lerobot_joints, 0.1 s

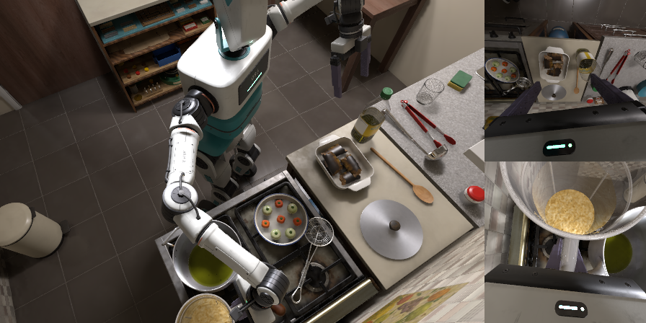R joints 109 61 -122 59 -96 94 -62, 446 -641 999, -23 -34 -91, -83 55 0, 17. L joints 127 41 -86 107 -72 93 -129, 440 134 1231, 35 -11 -93, 31 95 0, 128. Torso joints 401. Base. Camera 492 -654 1978, -25 41 -88, 86 51 -1
{"right_j1.pos": 109.3, "right_j2.pos": 60.6, "right_j3.pos": -122.2, "right_j4.pos": 58.6, "right_j5.pos": -95.5, "right_j6.pos": 94.0, "right_j7.pos": -61.7, "right_grip.pos": 13, "left_j1.pos": 126.7, "left_j2.pos": 41.2, "left_j3.pos": -86.5, "left_j4.pos": 107.4, "left_j5.pos": -71.9, "left_j6.pos": 93.4, "left_j7.pos": -128.5, "left_grip.pos": 100, "t1.pos": 400.6, "forward.pos": 0.0, "left.pos": 0.0, "turn_left.pos": 0.0}

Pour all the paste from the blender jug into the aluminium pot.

{"right_j1.pos": 113.0, "right_j2.pos": 60.7, "right_j3.pos": -121.4, "right_j4.pos": 59.6, "right_j5.pos": -96.9, "right_j6.pos": 97.8, "right_j7.pos": -62.7, "right_grip.pos": 0, "left_j1.pos": 126.7, "left_j2.pos": 41.8, "left_j3.pos": -86.4, "left_j4.pos": 107.8, "left_j5.pos": -71.8, "left_j6.pos": 93.4, "left_j7.pos": -128.6, "left_grip.pos": 100, "t1.pos": 401.1, "forward.pos": 0.1, "left.pos": -0.2, "turn_left.pos": 0.0}
